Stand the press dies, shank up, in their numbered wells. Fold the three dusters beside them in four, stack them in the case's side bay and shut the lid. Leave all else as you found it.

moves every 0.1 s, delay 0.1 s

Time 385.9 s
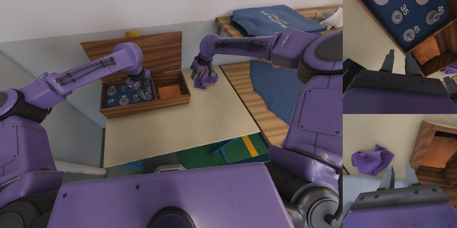C560 R537621385492597522413504452032e586539308 L469613345506599508560490579032e396566293 E494560

R509509509499521501500e492503504 L489499481498517503500
R509509509500521501500e492503504 L489500480498517503500
R509510509500521501500 L489501480498516503500
R508509509500521501500 L489500480498516502500
R508509509500521501500 L489500481498516502500
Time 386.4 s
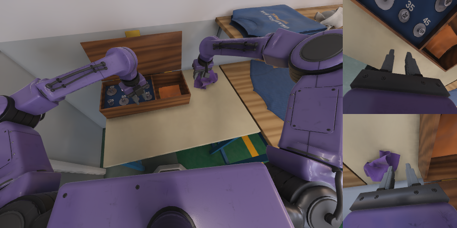C560 R541625390498597523401502483032e581540310 L463613336503600503579495561032e391567290 E494560

R508508508500520501500 L490500482498516502500
R507507507500518501500 L491500484498514503500
R505505506500513501500 L493499488498511502500
R503504504500509501500 L496499492499507501500
L498500496
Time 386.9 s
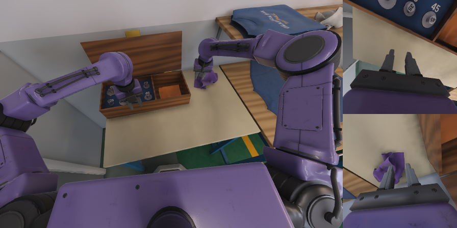C560 R544628393503598522401501511032e577541312 L459613329501600501591499542032e387567286 E494560

R501501500 L499500498
hold
hold
hold
R499503501498500499497
R498507501496501498491
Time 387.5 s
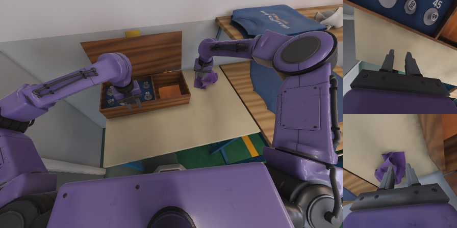C560 R545629394504598522401500516032e576541312 L459612327500600500592500538032e386567285 E494560

R496514502492501496500
R495519503489502495493
R493523503487502494500
R493524503487502494497
R495525501489501495500
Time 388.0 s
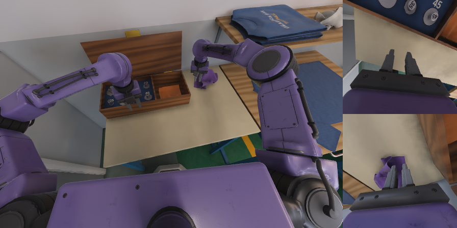C560 R543635395510599509402508518016e567551317 L459612327500600500592500538032e386567285 E494560

R499525501492501496500
R503524500
R505521500
R505515499500500500500
R503510499
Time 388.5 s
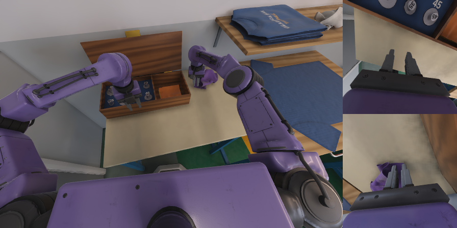C560 R543647395515599497403515518013e558567319 L459612327500600500592500538032e386567285 E494560

R501506500
R501505500
R500504500
hold
R500501500
